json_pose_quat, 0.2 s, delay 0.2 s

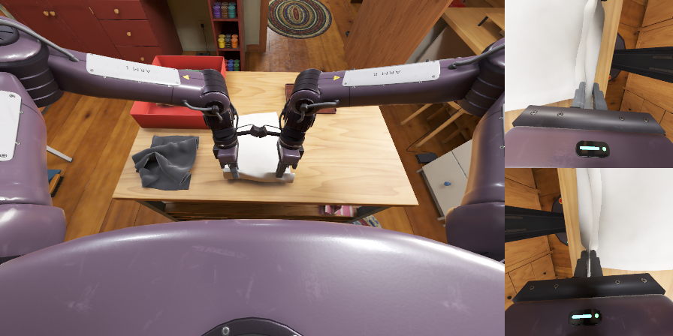R 365 -91 59, -32 14 -94, 95 0 -32, 5. L 367 56 60, -32 -14 -94, -95 0 32, 13. Base. Head 0 63. Camera 99 0 604, 46 0 -89, 0 -100 0
{"right": {"position": [0.365, -0.091, 0.059], "rotation": [0.164, -0.704, -0.688, 0.065], "gripper": 0.005}, "left": {"position": [0.367, 0.056, 0.060], "rotation": [0.165, 0.705, -0.687, -0.065], "gripper": 0.013}, "base": [0.000, 0.000, 0.000], "head": [-0.001, 1.100]}

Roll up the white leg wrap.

{"right": {"position": [0.386, -0.092, 0.058], "rotation": [0.236, -0.693, -0.667, 0.139]}, "left": {"position": [0.385, 0.056, 0.058], "rotation": [0.234, 0.695, -0.666, -0.137], "gripper": 0.010}, "head": [0.000, 1.099]}
